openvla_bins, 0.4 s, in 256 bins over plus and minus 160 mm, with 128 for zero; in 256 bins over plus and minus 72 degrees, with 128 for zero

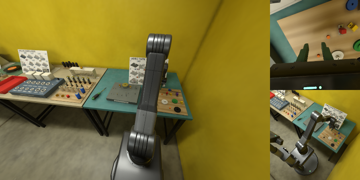R 233 -22 894, 0 73 69, 93 25 -27, 35. Base. Head 8 43. Camera 1527, 0 -72 -69

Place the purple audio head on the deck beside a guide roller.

165 133 126 128 149 149 80 128 128 128 128 128
